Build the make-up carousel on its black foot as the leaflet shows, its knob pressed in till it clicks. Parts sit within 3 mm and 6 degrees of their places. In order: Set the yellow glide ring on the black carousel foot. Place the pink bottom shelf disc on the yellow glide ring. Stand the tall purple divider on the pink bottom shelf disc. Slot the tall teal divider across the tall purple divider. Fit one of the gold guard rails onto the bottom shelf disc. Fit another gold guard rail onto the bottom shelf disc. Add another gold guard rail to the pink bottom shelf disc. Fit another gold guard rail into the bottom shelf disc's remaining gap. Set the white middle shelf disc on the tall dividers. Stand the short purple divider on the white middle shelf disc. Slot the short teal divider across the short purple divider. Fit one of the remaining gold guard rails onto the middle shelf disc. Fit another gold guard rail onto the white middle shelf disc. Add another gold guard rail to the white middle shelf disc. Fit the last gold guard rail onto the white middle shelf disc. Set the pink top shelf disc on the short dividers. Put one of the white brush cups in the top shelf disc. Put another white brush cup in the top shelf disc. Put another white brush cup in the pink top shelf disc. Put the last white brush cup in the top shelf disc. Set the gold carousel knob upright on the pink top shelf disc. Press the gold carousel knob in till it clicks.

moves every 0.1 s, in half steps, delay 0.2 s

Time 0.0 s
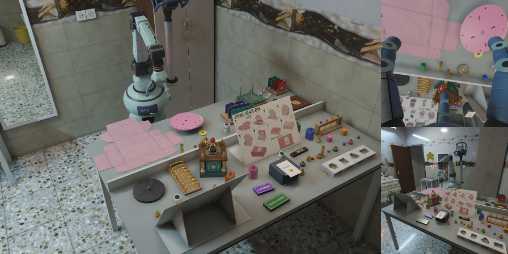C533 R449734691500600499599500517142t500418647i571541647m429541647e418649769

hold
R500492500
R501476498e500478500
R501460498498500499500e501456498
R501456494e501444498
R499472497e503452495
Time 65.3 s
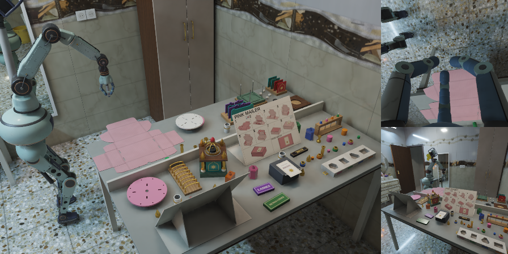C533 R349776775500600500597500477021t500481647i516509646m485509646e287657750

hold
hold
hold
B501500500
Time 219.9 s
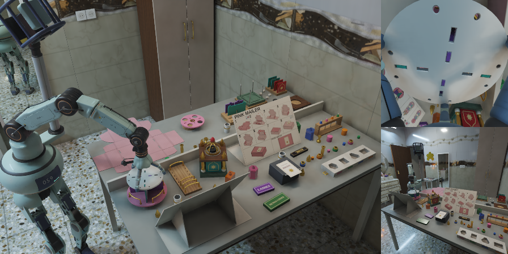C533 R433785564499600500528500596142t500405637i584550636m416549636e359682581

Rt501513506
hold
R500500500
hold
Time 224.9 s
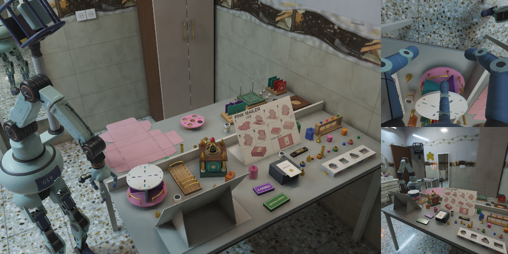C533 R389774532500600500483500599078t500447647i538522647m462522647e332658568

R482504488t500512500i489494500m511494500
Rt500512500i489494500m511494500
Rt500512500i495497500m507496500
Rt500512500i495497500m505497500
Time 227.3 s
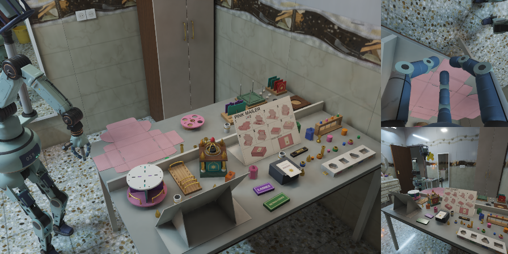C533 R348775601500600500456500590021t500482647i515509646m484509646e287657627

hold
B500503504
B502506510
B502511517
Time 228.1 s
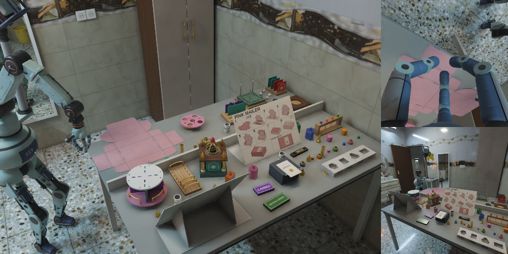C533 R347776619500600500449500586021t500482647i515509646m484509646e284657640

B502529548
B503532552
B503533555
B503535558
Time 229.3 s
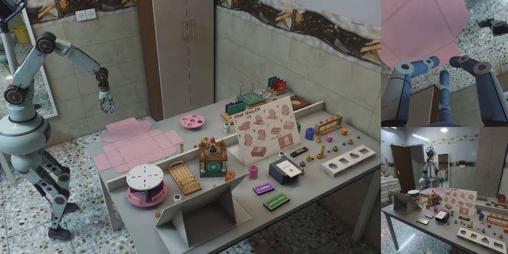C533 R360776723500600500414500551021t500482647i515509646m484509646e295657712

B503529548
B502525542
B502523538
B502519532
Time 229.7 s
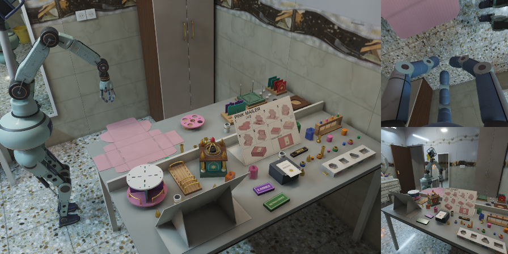C533 R353776756500600500407500537021t500482647i515509646m484509646e291657735

B502515525
B501511517
B501507511
hold
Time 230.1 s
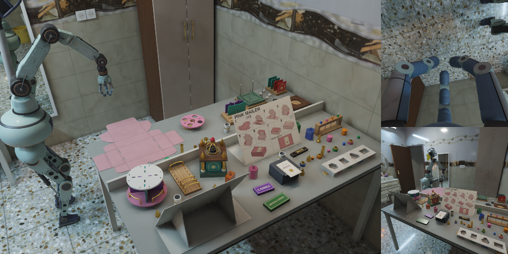C533 R346776776500600500404500527021t500482647i515509646m484509646e286657748

hold
hold
hold
hold
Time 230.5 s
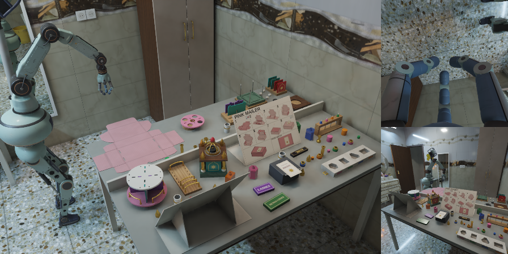C533 R344776780500600500403500525021t500482647i515509646m484509646e285657751

hold
B503501499
B508502497
B513504495
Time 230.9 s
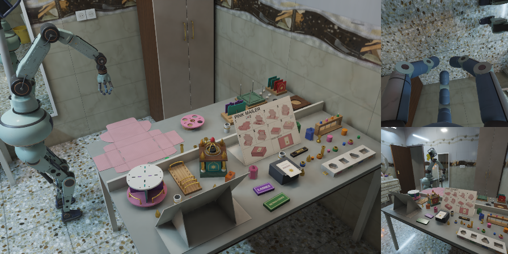C533 R344775780500600500403500525021t500482647i515509646m484509646e285657751

B518506494
B524507492
B528508490
B532510488
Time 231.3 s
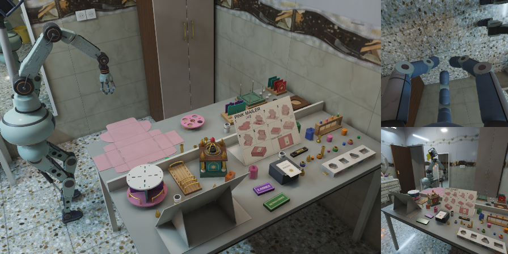C533 R349775782500600500404500527021t500482647i515509646m484509646e289657754

B537511486
B542512485
B545513484
B549514482
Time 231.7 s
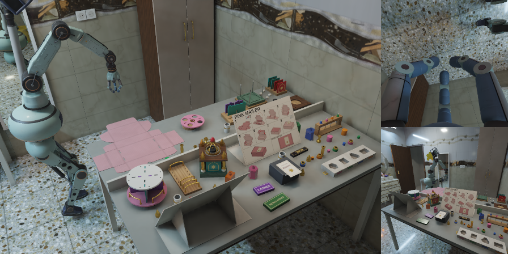C533 R362775788500600500405500530021t500482647i515509646m484509646e301657762

B554516480
B557517479
B560517479
B563518478
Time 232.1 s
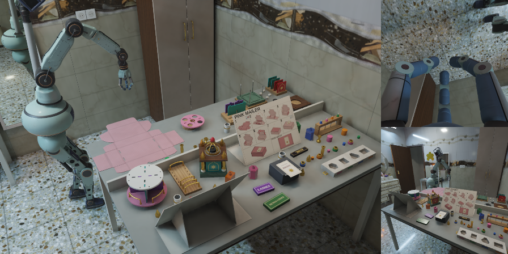C533 R381775796500600500406500535021t500482647i515509646m484509646e319657773

B565518477
B566518476
B568519475
B569520475
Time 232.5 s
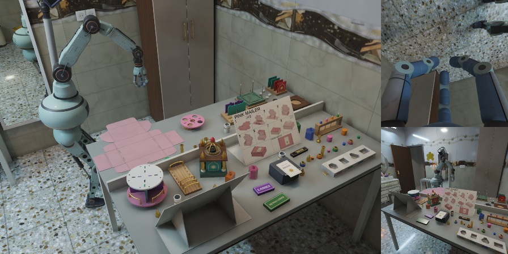C533 R407775805500600500409500541021t500482647i515509646m484509646e344657786

B569520475
B570520475
B570520474
B569519475
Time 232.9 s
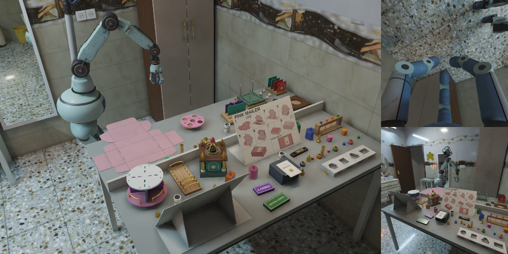C533 R436776812500600500412500548021t500482647i515509646m484509646e372657799

B568519475
B569520475
B567519476
B566519477
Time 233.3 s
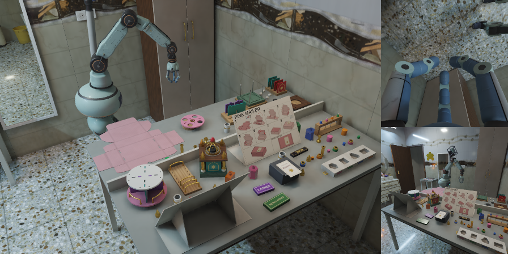C533 R466775817500600500417500555021t500482647i515509646m484509646e401657809

B562518477
B559517478
B558516479
B555516481
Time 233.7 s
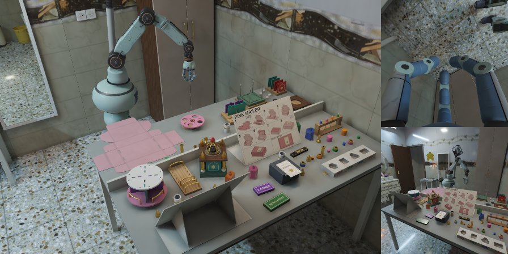C533 R495776821500600500421500561021t500482647i515509646m484509646e429657817

B551515482
B547514483
B542512484
B538511486
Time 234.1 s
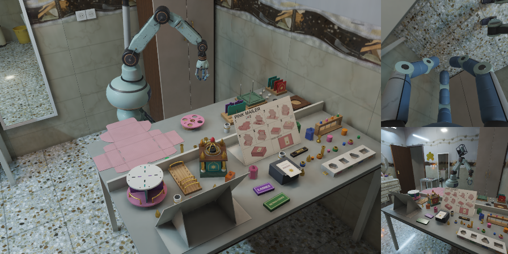C533 R520776821500600500425500566021t500482647i515509646m484509646e453657822

B534510488
B529509489
B525508491
B520506493
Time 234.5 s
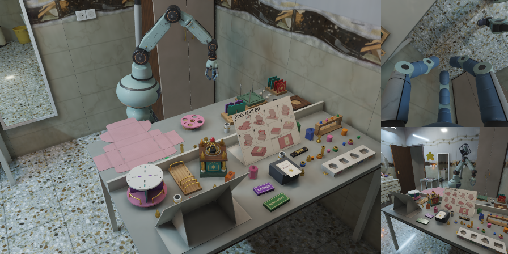C533 R537776821500600500428500569021t500482647i515509646m484509646e470657824

B515504495
B510503496
hold
hold
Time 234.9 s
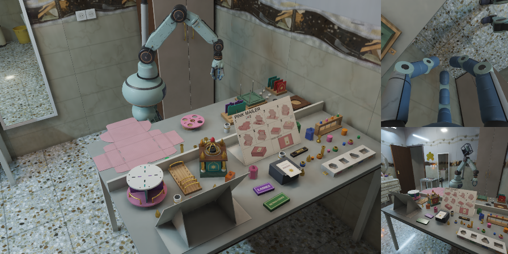C533 R546776820500600500429500571021t500482647i515509646m484509646e480657825

hold
hold
hold
hold
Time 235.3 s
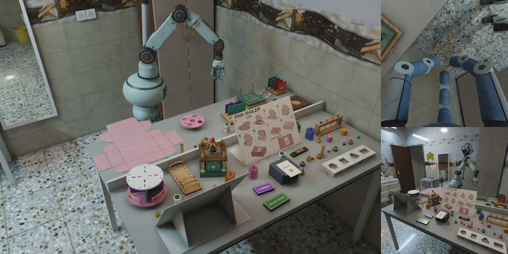C533 R546775820500600500429500571021t500482647i515509646m484509646e480657825

hold
R507500474500504500500
R517500445500510500500
R527502419500514500500
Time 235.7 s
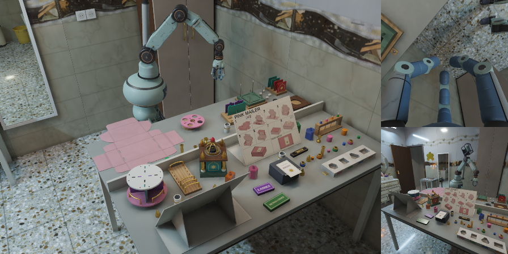C533 R546775820500600500429500571021t500482647i515509646m484509646e480657825

R534502398500518500500
R539502384500520500500
R539502380500520500500
R539502380498520499500
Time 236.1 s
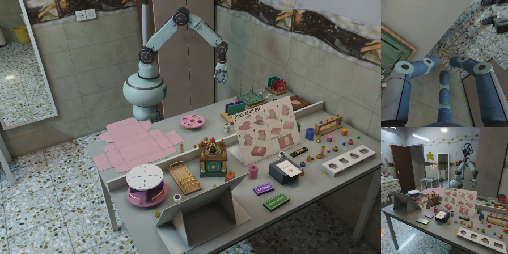C533 R552776803500600500437500578021t500482647i515509646m484509646e484661818

R538502384498520499500
R534502393498520499500
R531502407498516499500
R526502421498514499500
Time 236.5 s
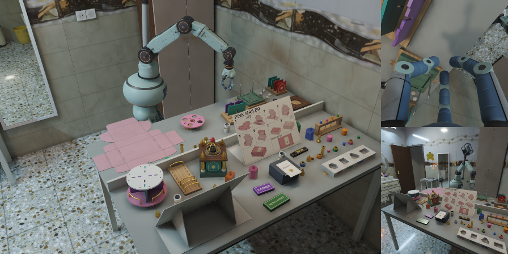C533 R561776777500600501450499587021t500482647i515509646m484509646e490672805

R522502432498512499500
R517502445498510499500
R513502461500506500500
R507500479
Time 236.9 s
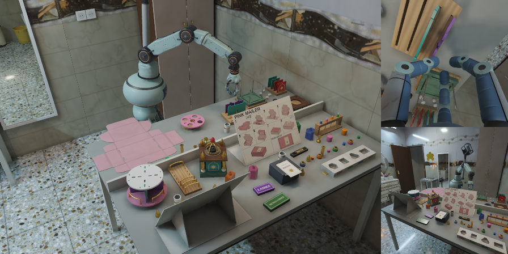C533 R567776759500600500460500592021t500482647i515509646m484509646e495684795

hold
R500500500498500499500
hold
hold
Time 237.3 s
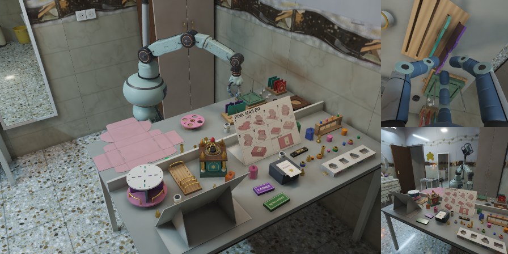C533 R569776753500600501463499593021t500482647i515509646m484509646e496689792

R504516509
R508534518500498500500
R510548524500496500500
R509552521
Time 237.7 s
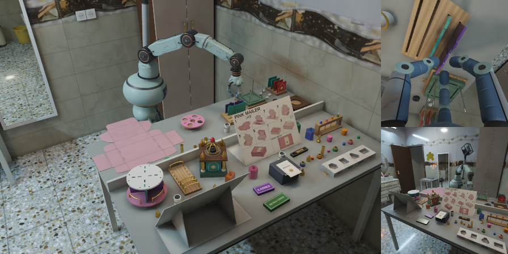C533 R569778754500600500463500593021t500482647i515509646m484509646e496689793

R504550514
R502542505
R502532501
R502524501
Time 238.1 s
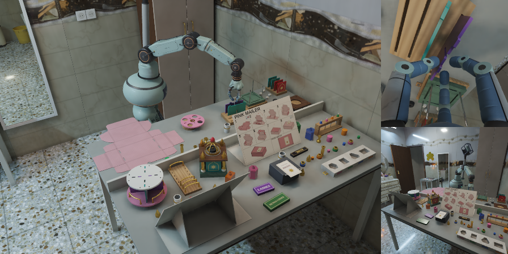C533 R571788758500600500461500592021t500482647i515509646m484509646e499694794

R500514500
hold
hold
hold
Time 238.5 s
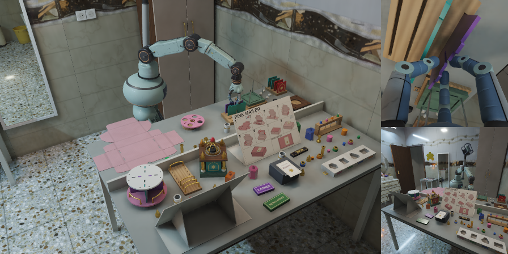C533 R571794758500600500461500592021t500482647i515509646m484509646e500697793

Rt500505500i497498500m504498500
hold
Rt500505500i496498500
Rt500505500i496498500m504498500
Rt500505500i496498500m504498500
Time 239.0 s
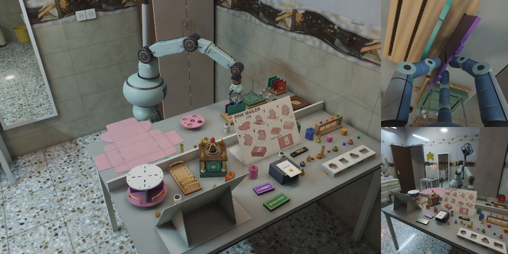C533 R571794758500600500461500592015t500485647i514508646m486508646e500697793

Rt500501500i496497500
Ri500499500m504497500
Rm505496499
Rt500500499
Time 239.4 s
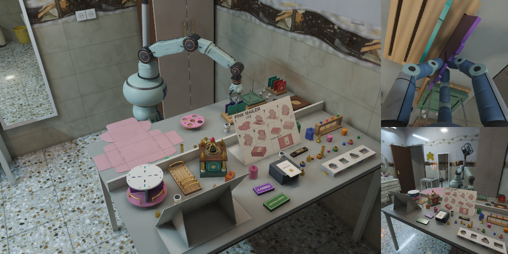C533 R571794758500600500461500592009t500488647i510507647m489507647e500697793

Rm505496499
Rt500509496i490494495m510494494
Rt500518491i480489487m518489486
Rt500523487i475485481m524485479
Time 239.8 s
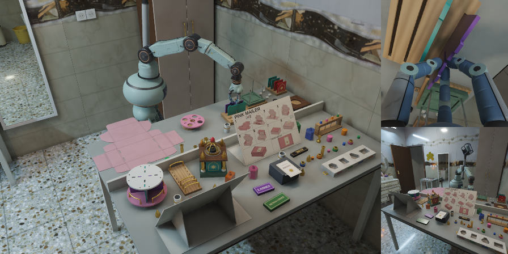C533 R571794758500600500461500592007t500486647i511506647m493505647e500697793

hold
Rm522485481
Ri478486482
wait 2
R500472500
R500440500
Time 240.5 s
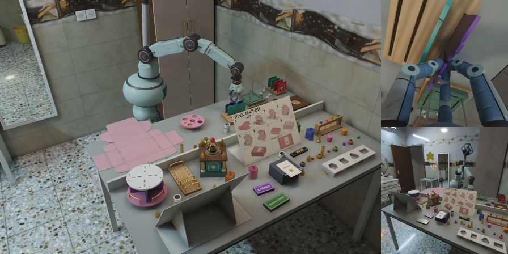C533 R571794758500600500461500592000t500489646i506505645m496505645e500697793

R500406500
R500386500
R500376500500502500500
R496374500500506500500
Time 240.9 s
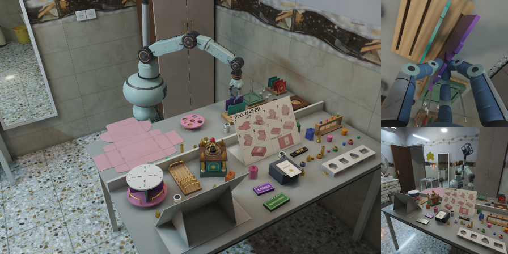C533 R571782758500600500461500592001t500489646i506505645m496505645e497691794

R474380502502516501500
R444404506502528501500
R409446511500538500500
R386488516499544502500
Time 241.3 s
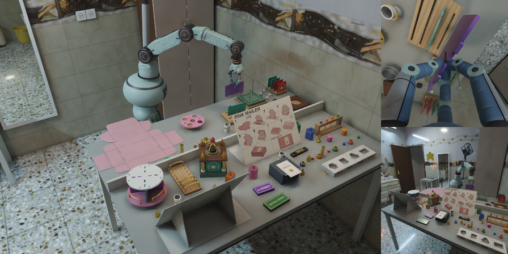C533 R569755758500600500467500594000t500489646i506505645m496505645e492679797

R385508518501542503500
R398510514501536503500
R411510512501532503500
R426508509502528501500
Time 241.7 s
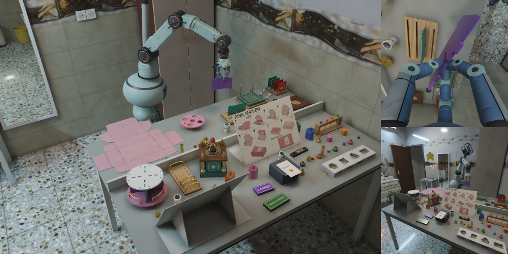C533 R547749761501600500497500600000t500490646i506505645m496505645e475658802

R443506507500522500500
R456504505499516502500
R477502503
Rt500521487m521485482
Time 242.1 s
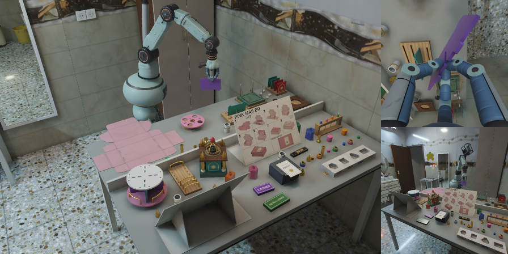C533 R530751763501600500518500598000t500490646i506505645m496505645e464649806

R500500500
hold
hold
B497499501
B493499504
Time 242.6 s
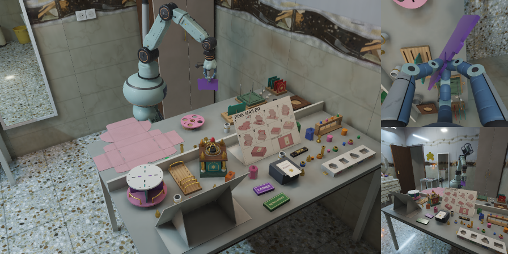C533 R527751763500600500521500598000t500490646i506505645m496505645e463648806

B488498507
B482496510
B478495513
B473494516
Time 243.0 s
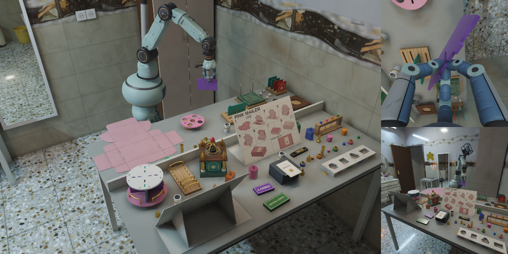C533 R525751764500600500520500598000t500490646i506505645m496505645e460648806

B469493519
B464492521
B460492523
B455490526
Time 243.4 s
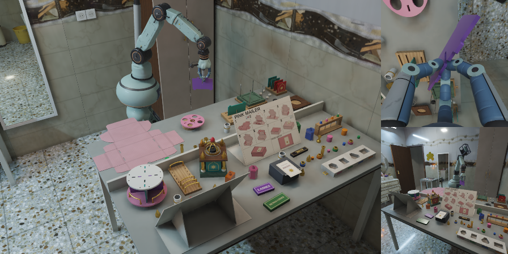C533 R516751767500600500515500599000t500490646i506505645m496505645e450648806

B452489528
B449488530
B445488533
B441487535
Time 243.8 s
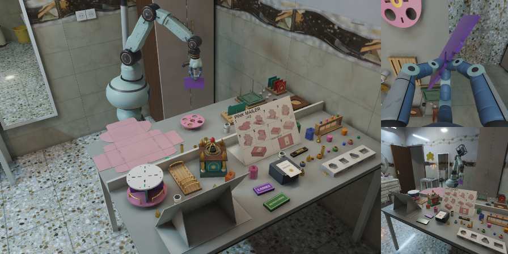C533 R501751772500600500508500600000t500490646i506505645m496505645e432648805

B439486536
B437485537
B436485538
B433484539
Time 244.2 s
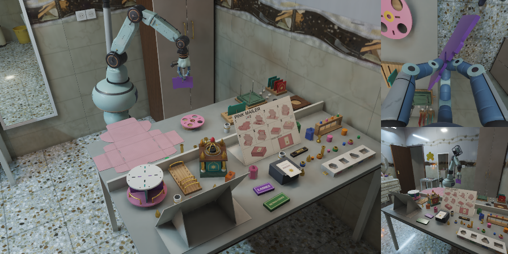C533 R481751776500600500497500600000t500490646i506505645m496505645e409648802

B431483540
Rm520485483 B429483542
B428483542
B427483543
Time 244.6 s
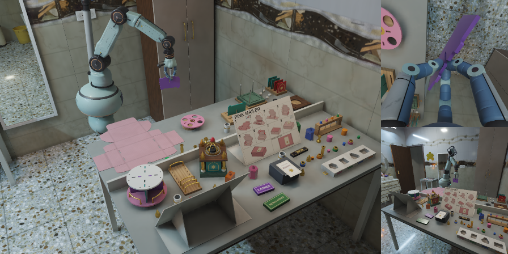C533 R458751777500600500485500599000t500490646i506505645m496505645e383648794

B429483542
B429483542
B429483542
B429483542
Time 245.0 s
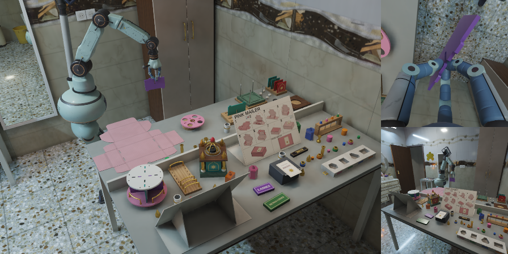C533 R432751776500600500472500596000t500490646i506505645m496505645e356648783

B432484540
B433484539
B435485538
B437485537
